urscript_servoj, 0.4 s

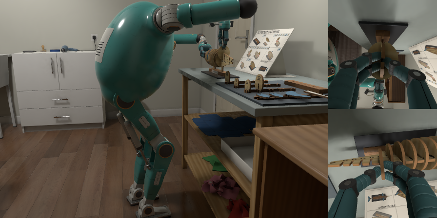R joints 107 61 -59 115 99 -95 5, 447 -105 976, 5 9 -99, 27 96 10, 0, tips 0 -9 145, 12 8 146, -12 9 146. L joints 70 65 -42 79 -43 80 5, 518 167 905, -21 -86 -46, 97 -24 1, 0, tips 0 9 145, 12 -8 146, -12 -8 146. Torso joints 407. Base. Camera -480 -1473 1017, 37 90 -24, 92 -38 -1
servoj([1.8613, 1.0668, -1.0257, 1.9989, 1.7297, -1.6634, 0.0852]) # right
rq_move(255) # right
set_thumb([0.000, -0.009, 0.145]) # right
set_index([0.012, 0.008, 0.146]) # right
set_middle([-0.012, 0.009, 0.146]) # right
servoj([1.2267, 1.1275, -0.7319, 1.3727, -0.7563, 1.3955, 0.0930]) # left
rq_move(255) # left
set_thumb([0.000, 0.009, 0.145]) # left
set_index([0.012, -0.008, 0.146]) # left
set_middle([-0.012, -0.008, 0.146]) # left
set_torso([0.407])
set_base([0.000, 0.000, 0.0000])

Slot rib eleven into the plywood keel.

servoj([1.8333, 1.0626, -1.0387, 2.0117, 1.6998, -1.6430, 0.0883]) # right
set_thumb([0.000, 0.011, 0.134]) # right
set_index([0.012, -0.008, 0.139]) # right
set_middle([-0.012, -0.007, 0.139]) # right
servoj([1.2270, 1.1279, -0.7315, 1.3720, -0.7564, 1.3963, 0.0921]) # left
set_thumb([0.000, -0.010, 0.135]) # left
set_index([0.012, 0.009, 0.137]) # left
set_middle([-0.012, 0.008, 0.138]) # left
set_base([0.000, 0.000, 0.0001])
